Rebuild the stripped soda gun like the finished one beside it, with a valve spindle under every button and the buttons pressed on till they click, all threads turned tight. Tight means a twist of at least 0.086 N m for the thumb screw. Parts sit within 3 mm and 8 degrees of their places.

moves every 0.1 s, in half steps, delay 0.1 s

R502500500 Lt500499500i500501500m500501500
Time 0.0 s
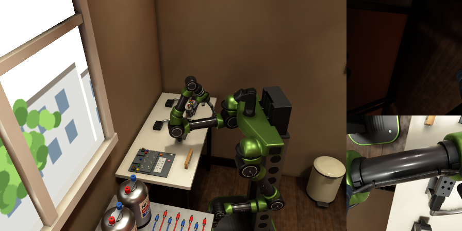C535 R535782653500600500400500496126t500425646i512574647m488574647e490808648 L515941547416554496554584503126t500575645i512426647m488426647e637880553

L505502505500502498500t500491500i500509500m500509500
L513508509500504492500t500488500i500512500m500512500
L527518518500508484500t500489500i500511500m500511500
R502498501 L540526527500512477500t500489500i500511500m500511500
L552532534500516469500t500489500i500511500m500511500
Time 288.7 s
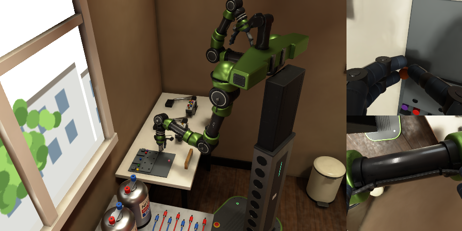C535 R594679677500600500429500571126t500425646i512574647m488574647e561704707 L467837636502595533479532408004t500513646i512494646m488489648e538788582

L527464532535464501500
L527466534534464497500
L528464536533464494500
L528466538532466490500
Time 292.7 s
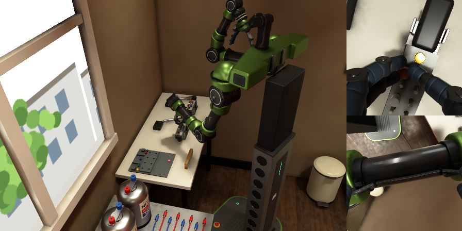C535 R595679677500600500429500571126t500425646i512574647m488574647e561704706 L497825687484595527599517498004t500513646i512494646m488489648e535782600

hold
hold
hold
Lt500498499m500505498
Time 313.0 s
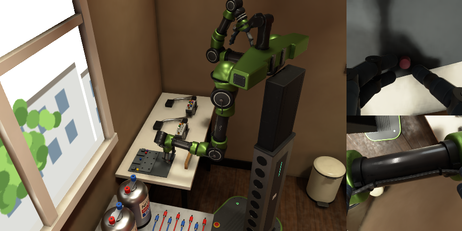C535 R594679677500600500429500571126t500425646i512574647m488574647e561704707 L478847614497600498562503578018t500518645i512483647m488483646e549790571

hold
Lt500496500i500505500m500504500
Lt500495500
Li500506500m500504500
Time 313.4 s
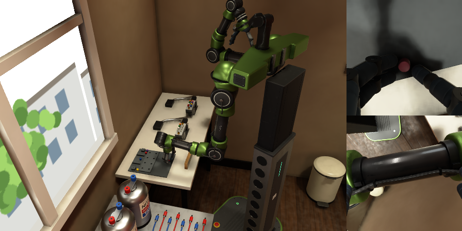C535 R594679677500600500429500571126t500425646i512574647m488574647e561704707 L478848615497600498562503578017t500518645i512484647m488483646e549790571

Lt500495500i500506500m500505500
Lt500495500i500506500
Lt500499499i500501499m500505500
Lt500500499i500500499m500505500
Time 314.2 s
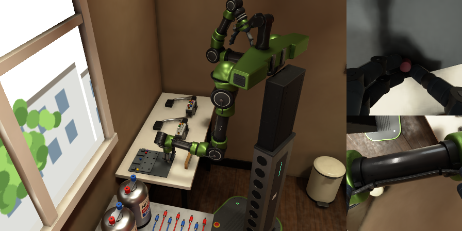C535 R594679677500600500429500571126t500425646i512574647m488574647e561704707 L478848615497600498562503578007t500515645i512489647m488493647e549790571

hold
L500496500i500506498m500502499
L502480500t500497499i500505498m500500501
L503462505500498500500t500499500i500505499m500498501
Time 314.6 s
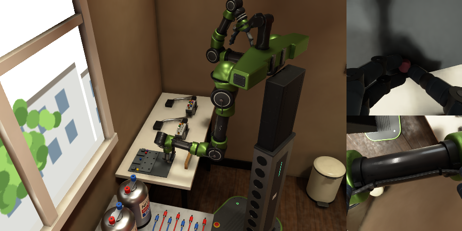C535 R594679677500600500429500571126t500425646i512574647m488574647e561704707 L478848614497600498562503578003t500513645i512489647m488495645e549790571

L513448526500494500500i500505498
L521440550500492500500m500499500
L532434576500488500500
L539428597500486500500
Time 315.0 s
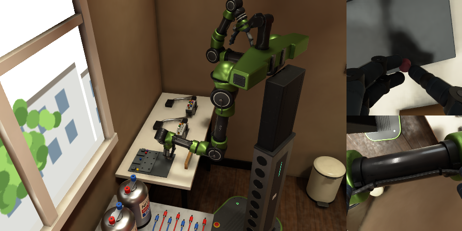C535 R594679677500600500429500571126t500425646i512574647m488574647e561704706 L479841618497600498560503580005t500514645i512489647m488494646e549790571

L545428610500484500500
L547430618500484500500
L550440622502484500500
L551450625502484500500t500496499
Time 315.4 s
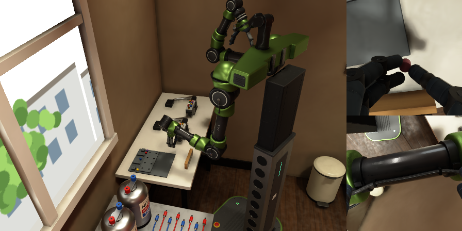C535 R594679677500600500429500571126t500425646i512574647m488574647e561704706 L485830635497600497553504585005t500514645i512489647m488494646e547790574

L551462627502484500500i500505498m500501499
L552474631502484500500m500501500
L554484633502484500500i500506498m500501500
L554490631502484501500t500495498m500501500
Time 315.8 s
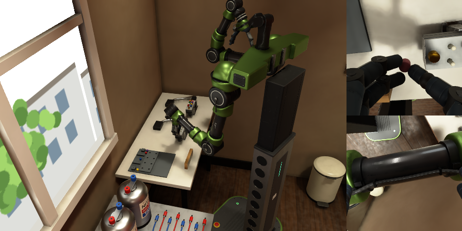C535 R594679677500600500429500571126t500425646i512574647m488574647e561704706 L493823656498600496545504589004t500513645i512489647m488495645e543789581

L550496622502486501500i500507497
L544500608502488500500m500501499
L533508580502490500500
L524516552
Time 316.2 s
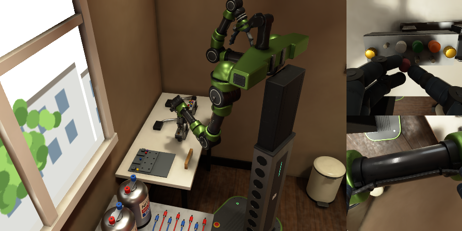C535 R595679677500600500429500571126t500425646i512574647m488574647e561704706 L501822677498600496538504593003t500513645i512489647m488496645e541786592

L513514526
Lt500497499i500506498m500499501
Lt500498499i500505498m500498501
hold
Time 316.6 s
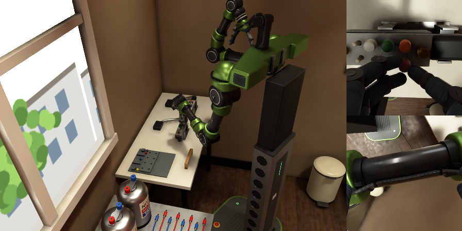C535 R595679677500600500429500571126t500425646i512574647m488574647e561704706 L504824684498600497535504594003t500513645i512489647m488496645e540785596

Lt500498500
hold
L501500498
L501502498
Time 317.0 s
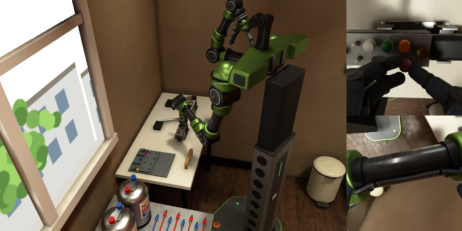C535 R595679677500600500429500571126t500425646i512574647m488574647e561704706 L504824685498600497535503594005t500514646i512489647m488495645e540785595

L501504496
L499506496
L500508498
L500508498
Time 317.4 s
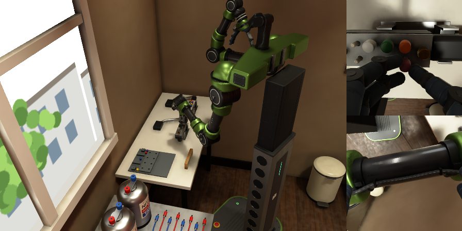C535 R595679677500600500429500571126t500425646i512574647m488574647e561704706 L503825684498600497535503594005t500514646i512490647m488495645e540785595

L502506500
hold
hold
L501500498
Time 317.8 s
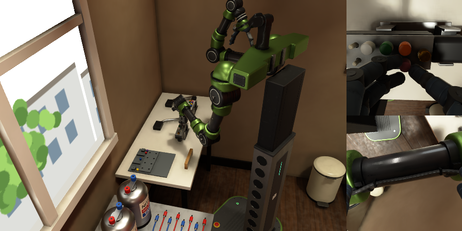C535 R595679677500600500429500571126t500425646i512574647m488574647e561704706 L503826684498600497535503594005t500514646i512490647m488495645e540785595

hold
hold
Lt500498499i500502499
Lt500501500i500500501
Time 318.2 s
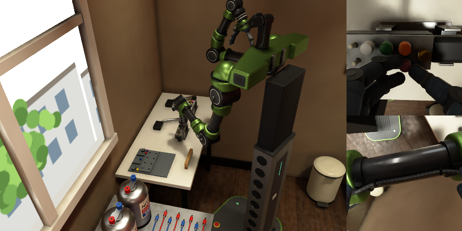C535 R595679677500600500429500571126t500425646i512574647m488574647e561704706 L503826684498600497535503594005t500514646i512490647m488495645e541785595

Lt500502500i500498500m500498500
Lt500503500i500497500m500497500
Lt500504500i500497499m500496500
Lt500503500
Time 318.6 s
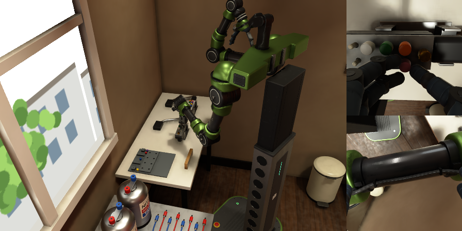C535 R595679677500600500429500571126t500425646i512574647m488574647e561704706 L503826684498600497535503594008t500516646i512488647m488493645e541785595

Lt500501500i500498500m500494501
Lt500499500m500494501
L500490498
L499474494500498500500
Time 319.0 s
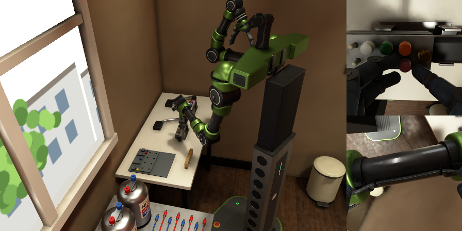C535 R595679677500600500429500571126t500425646i512574647m488574647e561704706 L503826684498600497535503594014t500518646i512485647m488488646e541785595

L488462485500496498500t500499500
L474462470497492497500
L454472448497486495500
L434482426494482493500
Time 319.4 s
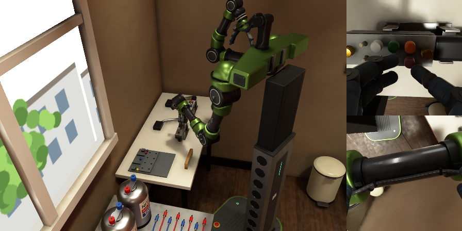C535 R595679677500600500429500571126t500425646i512574647m488574647e561704706 L502822682499600497533504594014t500517646i512485647m488485646e540785595

L419492409494480493500
L413496401494478491500
L410500397494476491500
L408498398494476491500
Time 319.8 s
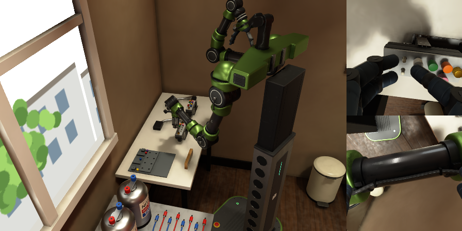C535 R595679677500600500429500571126t500425646i512574647m488574647e561704707 L490820669503600494523505597014t500516646i512485647m488485646e537786591

L408500400494476491500
L408502398494476491500
L408506398494476491500
L410510397496478491500
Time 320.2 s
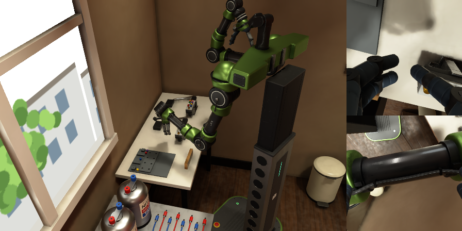C535 R594679677500600500429500571126t500425646i512574647m488574647e561704707 L474820652510599492509507599014t500516646i512485647m488485646e533786587

L410516399496478491500
L410522399496476491500
L411528401496476491500
L413536401496476491500
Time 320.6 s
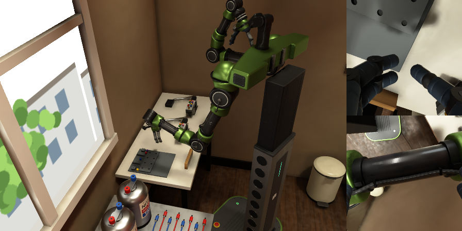C535 R594679677500600500429500571126t500425646i512574647m488574647e561704707 L459823635517598491497509600014t500516646i512485647m488485646e526784584

L413540402496478491500
L413544402498476490500
L414546404498476490500
L416546404498476490500
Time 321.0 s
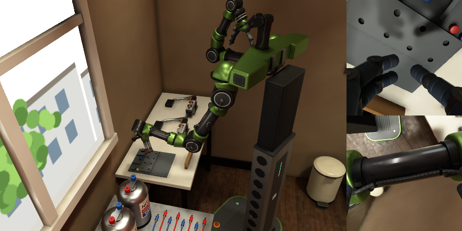C535 R594679677500600500429500571126t500425646i512574647m488574647e561704707 L445829619524597492484512598014t500516646i512485647m488485646e517781580

L419544409498478492500
L427542415498480492500
L441540432499484494500
L461540454499488496500
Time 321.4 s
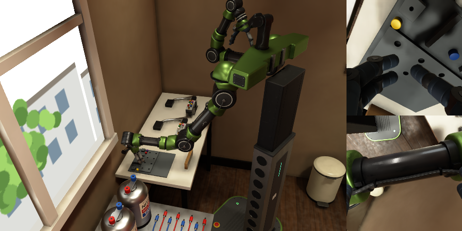C535 R594679677500600500429500571126t500425646i512574647m488574647e561704707 L431837604531595495472514595014t500516646i512485647m488485646e504775576

L481532476500492498500
L495520489
hold
hold
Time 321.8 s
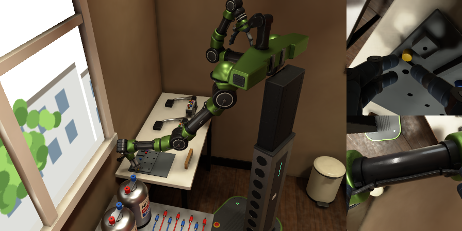C535 R594679677500600500429500571126t500425646i512574647m488574647e561704707 L426843598534594497467515593014t500516646i512485647m488485646e498770574

hold
hold
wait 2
L502496501
L503496503
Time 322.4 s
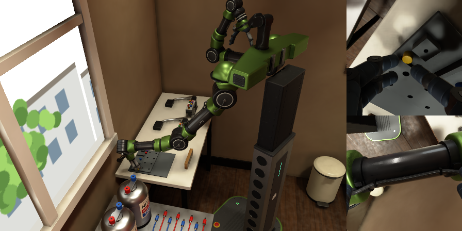C535 R594679677500600500429500571126t500425646i512574647m488574647e561704706 L426844598534594497467515593014t500516646i512485647m488485646e498770574

hold
hold
hold
L506506500
L508514500
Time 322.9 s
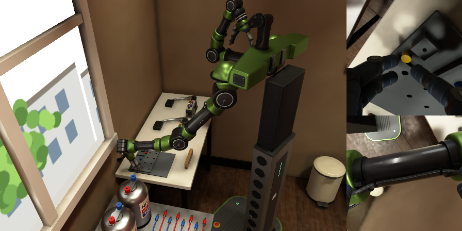C535 R594679677500600500429500571126t500425646i512574647m488574647e561704707 L426843598533594497467515593014t500516646i512485647m488485646e498770574

L508522500
L506520500
L504512501
hold
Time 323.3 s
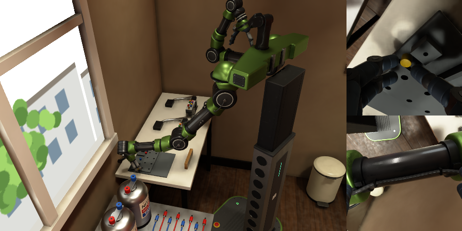C535 R594679677500600500429500571126t500425646i512574647m488574647e561704707 L426846598534594497467515593014t500516646i512485647m488485646e497770575

hold
Lt500496500i500504500m500503500
Lt500495500i500505500m500504500
Lt500495500i500505500m500504500
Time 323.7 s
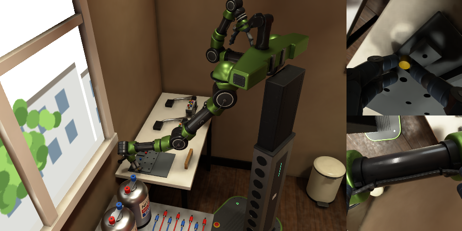C535 R594679677500600500429500571126t500425646i512574647m488574647e561704706 L426847598533594497467515593011t500515646i512486647m488486646e497770575

L504500499t500499500i500501500m500504500
Lm500504500
Lm500504500
Lm500505500
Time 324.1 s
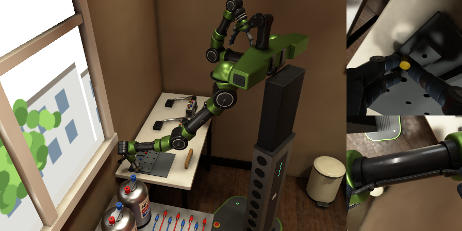C535 R594679677500600500429500571126t500425646i512574647m488574647e561704706 L426847598533594497467515593008t500513646i512487647m488490646e497770575

Lm500505500
Lt500497499i500503499m500501500
Lt500494498i500506498m500502499
L502500501t500492497i500507497m500503498
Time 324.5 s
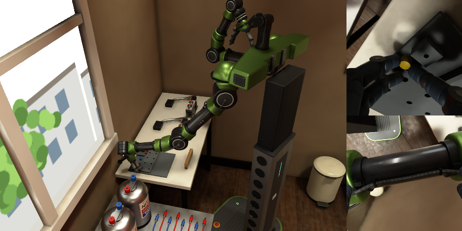C535 R594679676500600500429500571126t500425646i512574647m488574647e561704706 L427847598534594497467515593006t500513646i512487647m488492647e497770575

L502484501m500504498
L507468504500504502500i500508497
L521454517500508502500t500497499i500507498m500501500
L540450535500514500500t500499500i500506499m500499501
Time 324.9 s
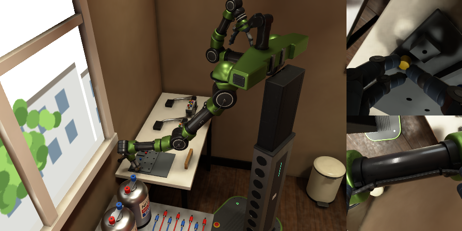C535 R594679677500600500429501571126t500425646i512574647m488574647e561704707 L427845599533594497468515593002t500511645i512487647m488495645e498770575

L560446557500522500500i500506498
L577444575500526500500
L586444585500530500500t500497499
L591444590500530498500t500495498m500501499
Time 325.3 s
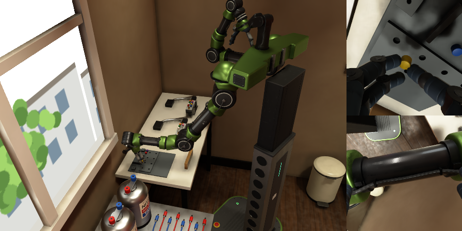C535 R594679677500600500429500571126t500425646i512574647m488574647e561704707 L436836608532594493479515597004t500512646i512488647m488494646e506775578

L593446590500532498500i500506498
L596448591500532498500t500494497
L596454593500532500500i500507497m500501499
L598460595500532500500i500508497
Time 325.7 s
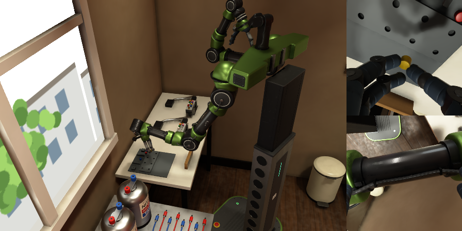C535 R594679677500600500429500571126t500425646i512574647m488574647e561704706 L451827624530594486497515599002t500511645i512488647m488495645e515780583

L599466597502530500500m500501500
L599474597501530498500t500497499i500508497m500500501
L599482597501530498500t500496499
L599488597500532498500t500497499
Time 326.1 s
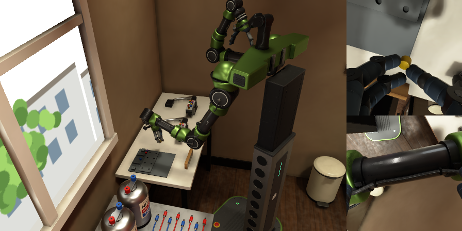C535 R594679677500600500429500571126t500425646i512574647m488574647e561704706 L466822640527594481515515598002t500511645i512487647m488496645e521782588

L601494598500532500500i500507497m500499500
L601496598500532500500t500499500i500506498m500498501
L601498598502532500500m500498500
L599498597501530498500t500498499
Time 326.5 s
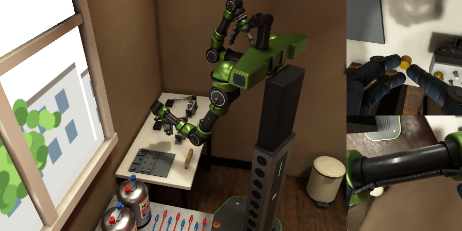C535 R594679677500600500429500571126t500425646i512574647m488574647e561704706 L483821656523594476533516593003t500512645i512488647m488495646e526782594

L591498588502528500500i500505498
L579500577500524500500
L559508555500518500500
L540516537
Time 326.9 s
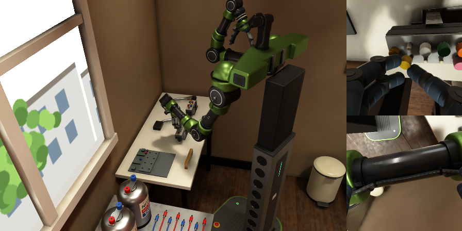C535 R595679677500600500429500571126t500425646i512574647m488574647e561704706 L497822671519594473547516587004t500512645i512488647m488494645e529780602

L521514517502506500500
L510508506
hold
hold
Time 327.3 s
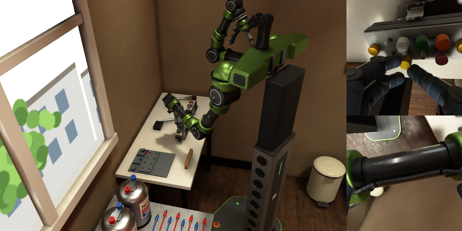C535 R595679677500600500429500571126t500425646i512574647m488574647e561704706 L500824674518594472550515585004t500512645i512488647m488494645e531780604

L501500498
hold
hold
hold
L501500496
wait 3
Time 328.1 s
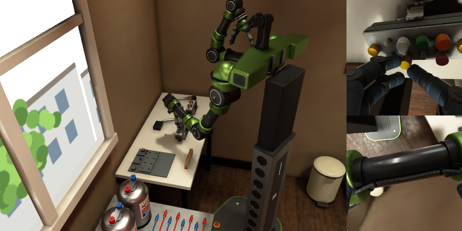C535 R595679677500600500429500571126t500425646i512574647m488574647e561704706 L500824674518594472550515585004t500512645i512488647m488494645e531780604

hold
L501498498497500505500
L504496499494500510500
L504498499
L504500499495500505500
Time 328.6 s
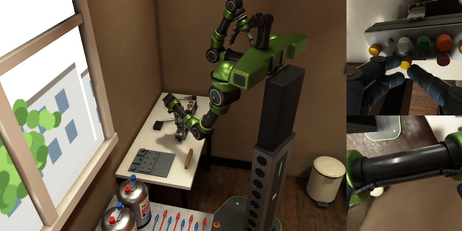C535 R594679677500600500429500571126t500425646i512574647m488574647e561704706 L500824674516594471550517585004t500512645i512488647m488494645e531780604

L501504498
L500506498
L500508498
L501508498
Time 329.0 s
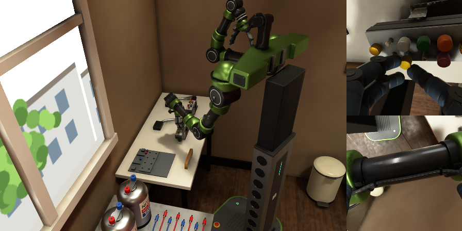C535 R595679677500600500429500571126t500425646i512574647m488574647e561704706 L501824674514594469550520584004t500512645i512488647m488494645e532780605

L501504498
hold
hold
Li500504498
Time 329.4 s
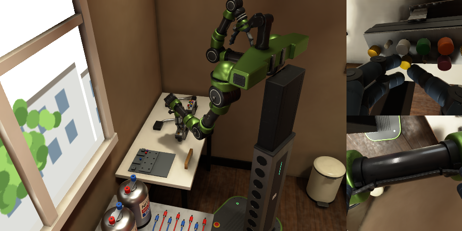C535 R595679677500600500429500571126t500425646i512574647m488574647e561704706 L500826674514594469549520584004t500512645i512488647m488494645e532780604

Lt500499500i500501500
Lt500501500i500499500m500499500
Lt500502500i500498500m500497500
Lt500504500i500497500m500496500
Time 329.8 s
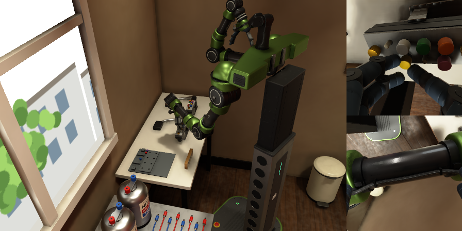C535 R595679677500600500429500571126t500425646i512574647m488574647e561704706 L500826674514594469550520584005t500513646i512487647m488494645e532780604

Li500497500
Lt500502500i500498500m500495501
Lm500495501
L501496498t500503500i500498500m500493501
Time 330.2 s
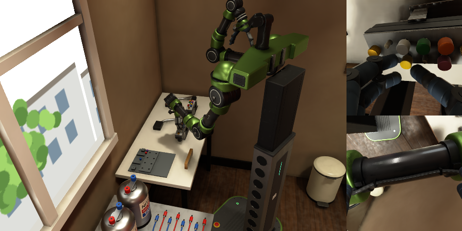C535 R595679677500600500429500571126t500425646i512574647m488574647e561704706 L500826674514594469550520584012t500516646i512484647m488490645e532780604

L500482498
L494466493500500502500m500496500
L475458482501502504500
L452462467502504508500i500499499
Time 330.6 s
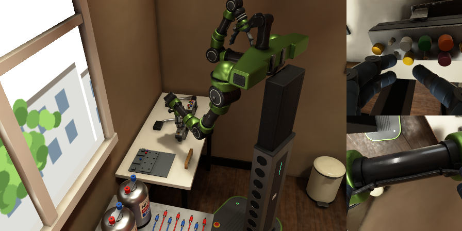C535 R595679677500600500429500571126t500425646i512574647m488574647e561704706 L500822674514594469550520584019t500519646i512483647m488483646e531780605

L425476449502506510500
L403488434503508512500
L388498423502510514500
L383502421502510514500
